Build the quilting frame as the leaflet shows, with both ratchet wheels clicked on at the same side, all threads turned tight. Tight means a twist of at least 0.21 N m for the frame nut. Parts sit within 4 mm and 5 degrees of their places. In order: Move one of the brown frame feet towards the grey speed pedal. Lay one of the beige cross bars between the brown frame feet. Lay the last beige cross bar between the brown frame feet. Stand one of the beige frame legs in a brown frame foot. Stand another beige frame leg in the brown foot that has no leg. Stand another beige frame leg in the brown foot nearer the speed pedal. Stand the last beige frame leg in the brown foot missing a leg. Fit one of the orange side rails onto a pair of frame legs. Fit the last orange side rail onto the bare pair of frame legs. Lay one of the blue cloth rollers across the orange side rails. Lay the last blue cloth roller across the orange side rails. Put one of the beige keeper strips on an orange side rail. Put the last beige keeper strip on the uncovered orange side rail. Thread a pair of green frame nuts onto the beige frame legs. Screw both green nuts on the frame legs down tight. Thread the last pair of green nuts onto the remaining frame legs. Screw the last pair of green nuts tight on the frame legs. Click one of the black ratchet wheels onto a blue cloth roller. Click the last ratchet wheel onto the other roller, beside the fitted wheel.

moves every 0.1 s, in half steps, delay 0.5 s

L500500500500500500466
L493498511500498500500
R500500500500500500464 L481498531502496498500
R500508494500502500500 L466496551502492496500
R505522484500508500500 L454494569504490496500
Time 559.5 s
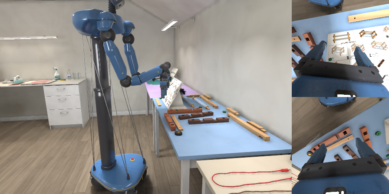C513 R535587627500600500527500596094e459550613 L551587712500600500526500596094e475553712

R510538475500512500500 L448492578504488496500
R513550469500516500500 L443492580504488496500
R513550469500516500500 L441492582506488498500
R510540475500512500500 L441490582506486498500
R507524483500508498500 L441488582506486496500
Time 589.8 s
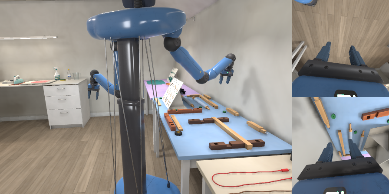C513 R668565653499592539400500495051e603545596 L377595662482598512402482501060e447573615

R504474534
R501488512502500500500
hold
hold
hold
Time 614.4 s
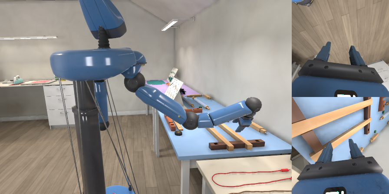C513 R635610517499577564503436577053e559588490 L368647651488598518409482538060e415626581

B540492539
B538493537
B536493535
B533493533
B530494530
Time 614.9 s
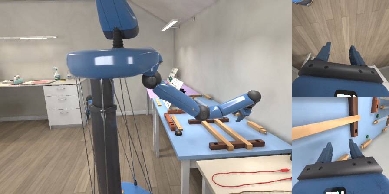C513 R653610560490577563491436577053e583588521 L370647651485598516405482524060e427626590

B527495527
B523496523
B518496518
B513497513
B509498509
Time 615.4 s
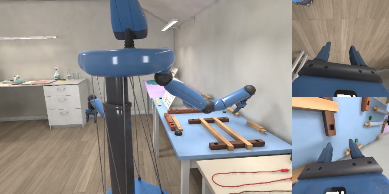C513 R665610602481577561480436575053e600588554 L371647652483598513402482510060e436626599

hold
hold
hold
hold
hold
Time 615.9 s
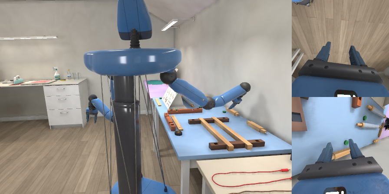C513 R668610626476577559474436573053e608588573 L371647653482598512402482502060e441626605

hold
R505502491499506504500
R511500476497514508500
R516500466496522513500
R519502457494528517500
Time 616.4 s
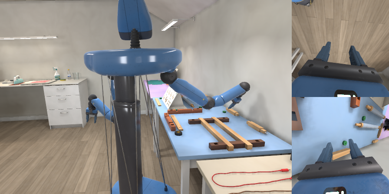C513 R668610628476577559474436573053e608588574 L371647652482598512402482501060e441626605

R520504453494530519500
R522504453494530519500
R523504455494530519500
R520504453494530519500
R520504453494530519500
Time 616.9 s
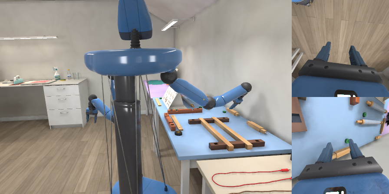C513 R670610624477577560485437576053e609588572 L371647652482598512402482501060e441626605

R520504451494530519500
R520502451494530517500
R518502453494530517500
R516502454494530519500
R516504452494530519500
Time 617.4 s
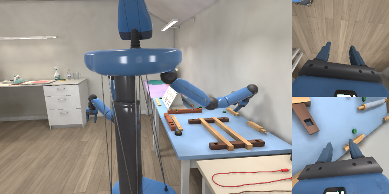C513 R676611611480576562519441579053e611587565 L371647652482598512402482501060e441626605

R516504450494530517500
R514504452494530517500
R510504452494530519500
R508502451494530519500
R508502451494530517500
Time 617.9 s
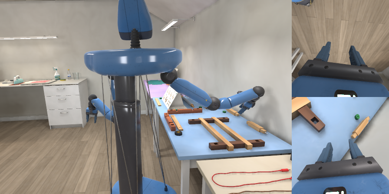C513 R681612598485576563551452571053e612585558 L371647652482598512402482501060e441626605

R506502449494530517500
R504504451494530517500
R504502451494532517500
R506500451492532519500
R510500452492530519500
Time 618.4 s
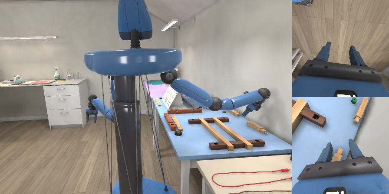C513 R685614584489578562577467554053e613584552 L371647652482598512402482501060e441626605

R517496458494528517500
R523492461494526517500
R520492469494522513500
R515494478495516509500
R509496489
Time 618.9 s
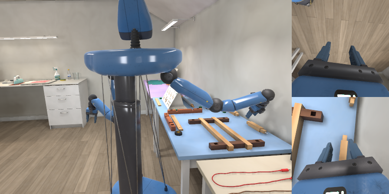C513 R687614570495580560594484529053e612584546 L371647652482598512402482501060e441626605

R503498496498502502500
hold
hold
hold
hold
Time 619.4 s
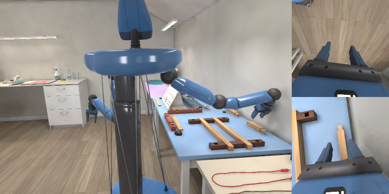C513 R692613560496582557600499508053e616577542 L371647652482598512402482501060e441626605

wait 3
R500520498502500500500
R501540496
R501548496
R500548498
R498548500
R500542500
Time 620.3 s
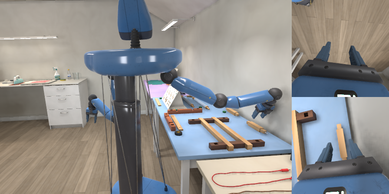C513 R692613560496583556600500507053e617576541 L371647652482598512402482501060e441626605

R500534500
R500526500
R500514500
hold
hold
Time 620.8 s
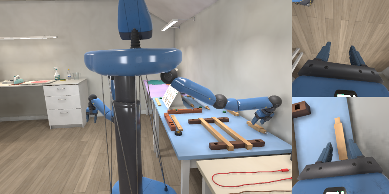C513 R692625559496582557600500507053e616577541 L371647652482598512402482501060e441626605

R500498500500500500460
R500500500500500500460
R500500500500500500460
hold
R500498500500500500463
hold
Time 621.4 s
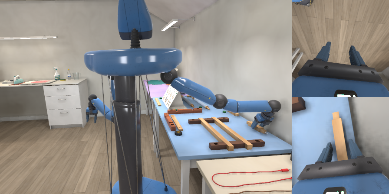C513 R692631559496582557600500507053e616577541 L371647652482598512402482501060e441626605

hold
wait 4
R500482500
R500464500
R498444500
R498434500500498498500
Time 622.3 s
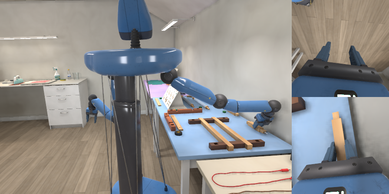C513 R692631559496582557600500507030e616577541 L371647652482598512402482501060e441626605

R495454505495492491500
R489480511490486483500
R484498518487484477500
R485502522485482476500
R483504526485482476500
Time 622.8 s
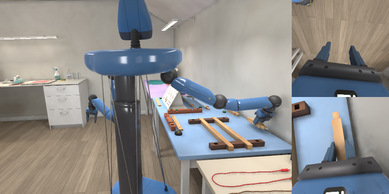C513 R692622559497583556600499507030e616578541 L371647652482598512402482501060e441626605

R485502526485482476500
R485498526485482476500
R485492528483482476500
R484488530483480478500
R482484531483480478500
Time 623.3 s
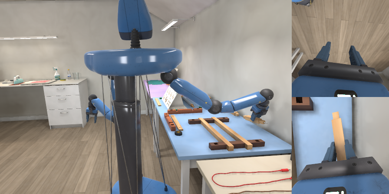C513 R689618563505588546596482522030e610587546 L371647652482598512402482501060e441626605

R482480531483482476500
R484478530485482476500
R485478528485482478500
R487480526485484480500
R489484522488488483500
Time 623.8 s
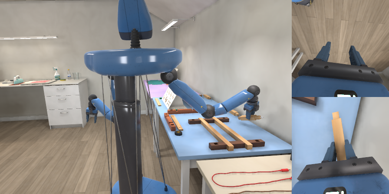C513 R685617571519592534584467543030e602598553 L371647652482598512402482501060e441626605

R492488515490492487500
R495494507495496493500
R498496502500498498500
hold
hold
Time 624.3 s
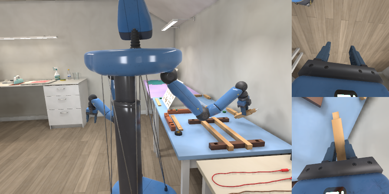C513 R680611579534591525567458561030e596604560 L371647652482598512402482501060e441626605

L500498500
R500490500e500490500 L500490500e500490500
R500474500e500474500 L500474500e500474500
R500458500e502460502 L498460500e500462500
R500448500e504454501 L498452500e496458502
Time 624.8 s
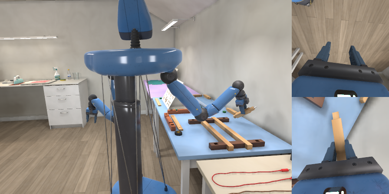C513 R679610581538590523564457564030e594605561 L371647652482598512402482501060e441626605

R500448500e504454501 L500450500e496458502
R500454500e502458500 L500454500e498458500
R498460500e500460500 L500460500e502460500
R498470500e494464501 L500472500e505460495
Re494480501 Le505474495
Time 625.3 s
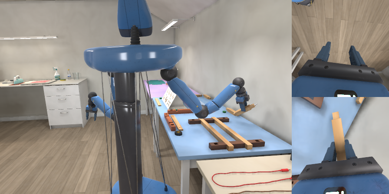C513 R680603581537590523564457564030e594600561 L371640652482598512402482501060e441621606

hold
hold
L500496500
hold
hold
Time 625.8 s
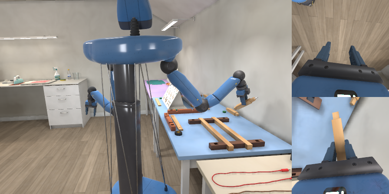C513 R680593581538590523564457564030e594589561 L371630652482598512402482501060e440609606

R493498505495496495500
R485500512489490489500
R476504519484486486500
R471504524481484480500
R467504524479482478500
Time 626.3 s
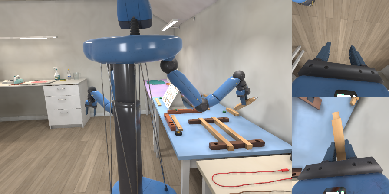C513 R680593581538590523564457564030e594588561 L371630652482598512402482501060e441608605

R467502524477480479500
R467502526477480479500
R465502527477480479500
R465502525477480479500
R467500524479480480500
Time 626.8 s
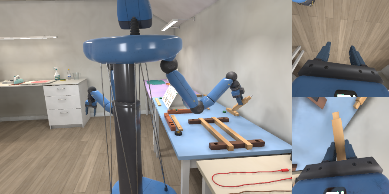C513 R674594585547587516550459576030e587593564 L371630652482598512402482501060e441608605

R467500524479480480500
R467500522477480479500
R467500522477480479500
R467500522479480478500
R470498518479482478500
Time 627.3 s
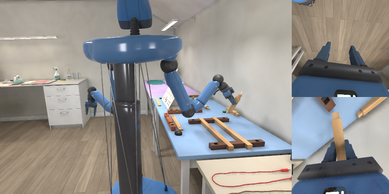C513 R664595592562578508526470592030e572600568 L371630652482598512402482501060e441608605

R474498515479482478500
R479504511484484484500
R485510508489488489500
R492520503493494493500
R498528500
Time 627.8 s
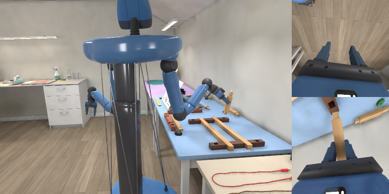C513 R655595599575565506503488599030e557605566 L371630652482598512402482501060e441608605

R500522500
R500508500
R500502500
hold
hold
